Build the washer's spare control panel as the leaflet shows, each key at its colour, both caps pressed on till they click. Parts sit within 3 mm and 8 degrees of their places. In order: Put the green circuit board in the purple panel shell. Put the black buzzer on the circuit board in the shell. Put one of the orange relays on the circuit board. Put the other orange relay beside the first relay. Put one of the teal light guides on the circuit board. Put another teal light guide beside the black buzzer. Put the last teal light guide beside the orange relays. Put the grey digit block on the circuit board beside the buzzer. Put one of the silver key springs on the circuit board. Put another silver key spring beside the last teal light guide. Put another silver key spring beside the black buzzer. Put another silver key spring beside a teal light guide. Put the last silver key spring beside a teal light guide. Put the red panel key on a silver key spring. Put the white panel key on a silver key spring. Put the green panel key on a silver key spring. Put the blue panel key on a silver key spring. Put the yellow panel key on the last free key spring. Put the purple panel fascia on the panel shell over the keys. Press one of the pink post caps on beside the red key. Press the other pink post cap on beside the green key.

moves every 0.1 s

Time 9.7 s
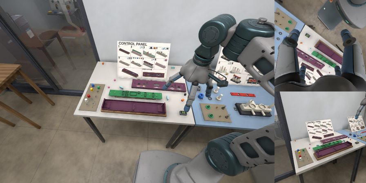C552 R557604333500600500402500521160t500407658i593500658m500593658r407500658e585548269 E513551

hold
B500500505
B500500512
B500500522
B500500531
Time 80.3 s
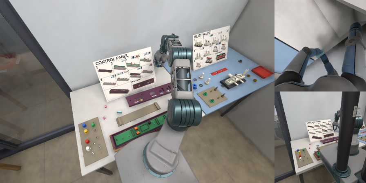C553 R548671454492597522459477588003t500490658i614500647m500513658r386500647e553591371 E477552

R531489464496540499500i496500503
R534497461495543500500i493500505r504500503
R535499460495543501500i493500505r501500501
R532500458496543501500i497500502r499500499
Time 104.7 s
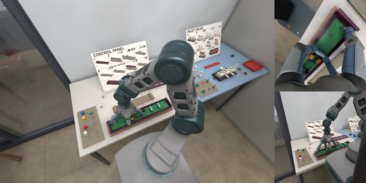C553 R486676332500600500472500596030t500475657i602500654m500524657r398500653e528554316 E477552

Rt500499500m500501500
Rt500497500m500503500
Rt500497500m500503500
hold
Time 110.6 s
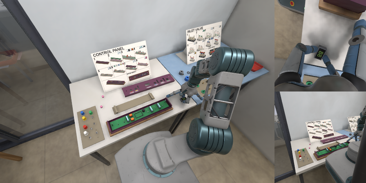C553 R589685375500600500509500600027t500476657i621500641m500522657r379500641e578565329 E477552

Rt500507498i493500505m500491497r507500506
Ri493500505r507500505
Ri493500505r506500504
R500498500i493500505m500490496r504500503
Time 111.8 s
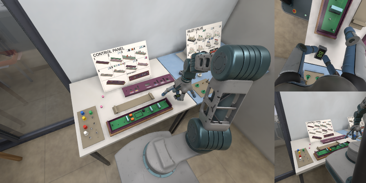C553 R569666367500600500506500600026t500477657i602500653m500523658r393500652e568552313 E477552

R446500479499497500500
R446501479500497501500r501500500
R447500479500497501500e487498491
R447500479499497500500r505500503e487499494
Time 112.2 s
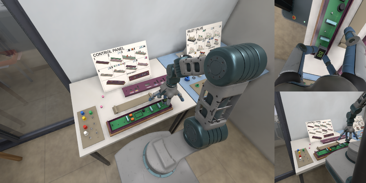C553 R546666358500600501502499600026t500477657i602500653m500523658r392500650e561550308 E477552

R447500479499497500500r505500503
R446500480499497501500
R447500480500497501500
R448500480500497501500
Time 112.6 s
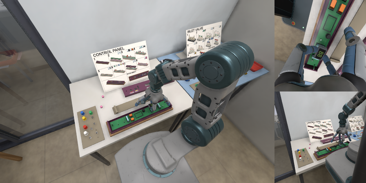C553 R524666349501600500498500600026t500477657i602500653m500523658r396500653e554550308 E477552

R453504482500497501500
R461509484499497501500
R475513487
R486514492
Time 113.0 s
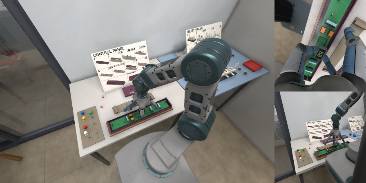C553 R507669342500600500494500600026t500477657i602500653m500523658r396500653e545551312 E477552

R495511496
R498506499
hold
R500501500
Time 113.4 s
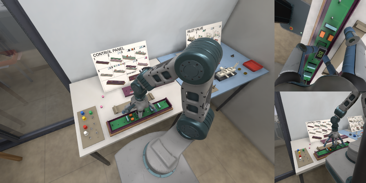C553 R506672341500600500494500600026t500477657i602500653m500523658r396500653e542551314 E477552

hold
hold
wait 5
R499500499
R498502498
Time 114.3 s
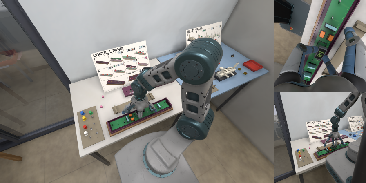C553 R506672341500600500494500600026t500477657i602500653m500523658r396500653e542551314 E477552

R498504497500499500500
R498504496
R498504497500499500500
R499505499
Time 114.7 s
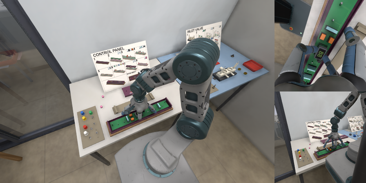C553 R505674340500600500493500600026t500477657i602500653m500523658r396500653e541552314 E477552

R500506500
R500506500
R500505500
R500503500
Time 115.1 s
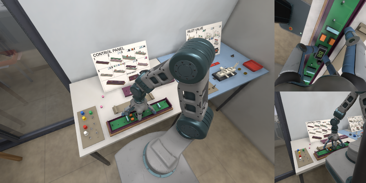C553 R505677340500600500493500600026t500477657i602500653m500523658r396500653e539553316 E477552

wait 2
Rt500503499m500494498r501500500
Rt500501500m500499500r501500500
R500499500t500498500m500502500r499500500
Rt500496500m500504500r499500500
Rt500495499i505500497m500506499r495500497
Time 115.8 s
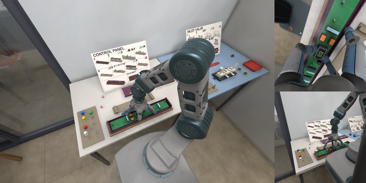C553 R505677340500600500493500600030t500476658i602500653m500525658r396500653e539553316 E477552

Rt500496500i514500492m500504499r488500492
Rt500498500i515500490r486500491
R499492500r486500490
R497481499i509500493m500499500r490500492
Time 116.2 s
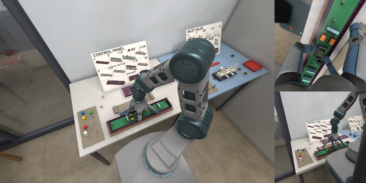C553 R505676340500600500493500600038t500472657i614500646m500529657r385500646e540552315 E477552

R486476493500501500500i508500494
R472477486500503500500r496500497
R460485481500504499500e487501496
R454495478500504499500e476505501
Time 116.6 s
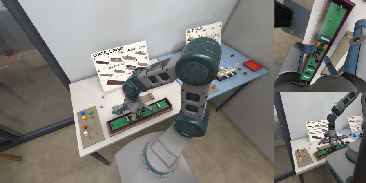C553 R494666335500600500496500600037t500472657i623500639m500528657r377500639e540551312 E477552

R452502476500504500500i501500499r499500499e468507504
R451503476500504501500e466508503
R451503476500504501500
R452503476500504501500
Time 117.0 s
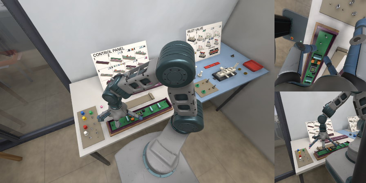C553 R476667326500600500502500600037t500472657i624500638m500528657r376500638e526554313 E477552

R451503476499504500500
R451502476499504500500
R451502476500504501500
R452503477500504501500
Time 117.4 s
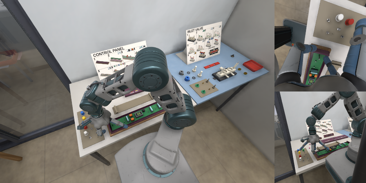C553 R453668314501600500509500600037t500472657i624500638m500528657r376500638e509559313 E477552

R456503478500504501500
R461502481500504501500e472515494
R471504486
R482507491500501501500
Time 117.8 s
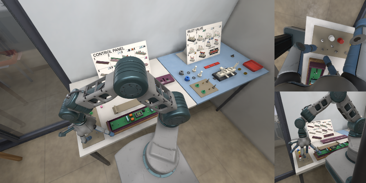C553 R437670306501600500514500599037t500472657i624500638m500528657r376500638e496565311 E477552

R491508496
R497506498
R500503500
hold
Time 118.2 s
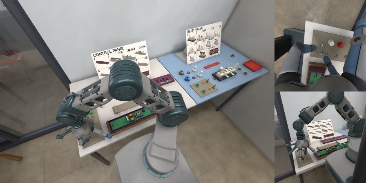C553 R434672305500600500515500599037t500472657i624500638m500528657r376500638e494566310 E477552

hold
hold
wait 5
R498502500t500508500m500495500
R497504500t500511500
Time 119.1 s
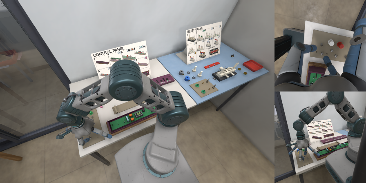C553 R434673305500600500515500599035t500473658i624500638m500527658r376500638e493567310 E477552

R497505499t500505500m500495500
R497504499t500504500m500495500
R497504499m500495500
R497504500t500504499i499500501m500496498
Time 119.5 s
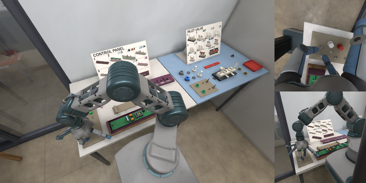C553 R433674305500600500515500599022t500480658i624500638m500521658r376500638e492568310 E477552

R497505499t500510496i495500504m500487494r503500502
R497506499t500501500i500500501m500499500r500500499
R497510499t500497501i501500499m500501502r499500499
R497514500t500495502
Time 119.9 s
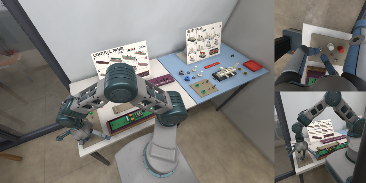C553 R432677305500600500515500599010t500486656i622500639m500514655r377500639e489569310 E477552

R498516500
R499515500
R500510500
hold
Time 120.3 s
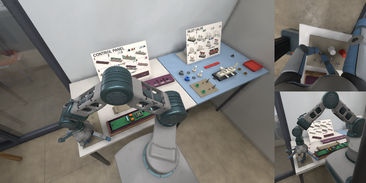C553 R431683304500600500515500599016t500482657i624500638m500518658r376500638e486572310 E477552

hold
R501500500
Rt500505500m500495500
hold
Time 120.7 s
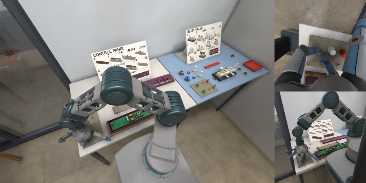C553 R431684305500600500515500599015t500483657i624500638m500517658r376500638e487572310 E477552

Rt500505500m500495500
Rt500505500m500494500
Rt500501499m500498499
Rt500503498i498500502m500494497r503500503
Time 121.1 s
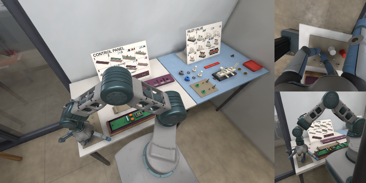C553 R431683305500600500515500599007t500487658i624500638m500513658r376500638e487572310 E477552

Rt500504497i495500504m500493495r507500506
Rt500505498i493500506m500493496
Ri493500506r507500506
Ri493500505r507500505
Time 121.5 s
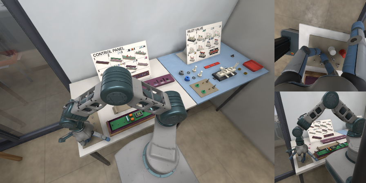C553 R431684305500600500515500599005t500488657i617500644m500512657r383500644e487572310 E477552

Ri494500505r506500505
R501498500
R502489500i496500503r503500502
R504479502i500500499r499500499
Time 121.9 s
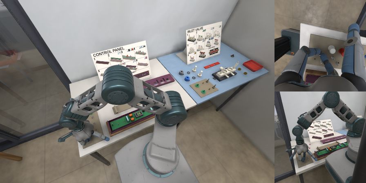C553 R432680305500600500515500599005t500488657i611500649m500512657r389500649e488571310 E477552

R512469506
R523466511i499500500r501500501
R534474516i495500503r503500502
R542485519
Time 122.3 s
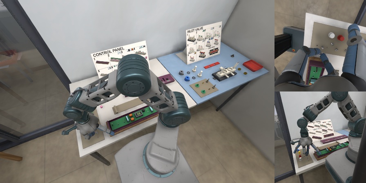C553 R442669310499600500515500599005t500488657i610500649m500512657r389500649e500563311 E477552

R546493521r499500499
R548495522r501500500
R548496522e539489501
R546496522r503500502e538491499
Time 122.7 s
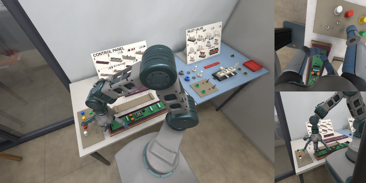C553 R463667319499600500515500599005t500488657i607500650m500512657r391500649e517556313 E477552

R541499519
R533504515
R519510508
R507513502
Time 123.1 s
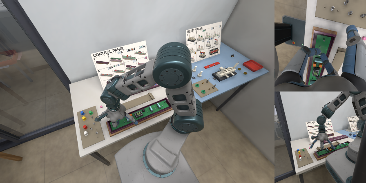C553 R474668324499600500515500599005t500488657i607500650m500512657r392500650e526554313 E477552

R500511500
R499506500
hold
hold
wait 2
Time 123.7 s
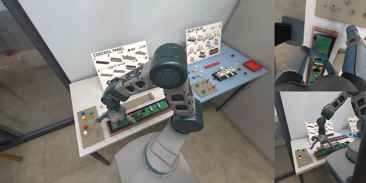C553 R474672324500600500515500599005t500488657i607500650m500512657r392500651e524555313 E477552

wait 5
R499501499
R498503498
R497504497
R496504497
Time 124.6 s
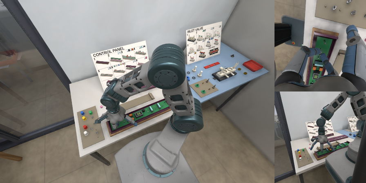C553 R473673323500600500515500599005t500488657i607500650m500512657r392500651e523556313 E477552

R497504498
R499505500m500495498r501500500
R500506500
R500506500
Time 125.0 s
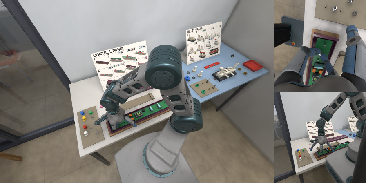C553 R472675323500600500515500599005t500488657i607500650m500513658r393500651e521557313 E477552

R500506500
R500506500
R500505500
R500503500
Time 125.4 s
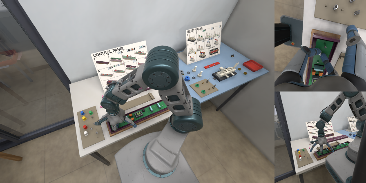C553 R472677323500600500515500599005t500489657i607500650m500513658r393500651e519558314 E477552

hold
hold
Rt500502499m500496498
Rt500501500m500499500
Rt500498500m500502500
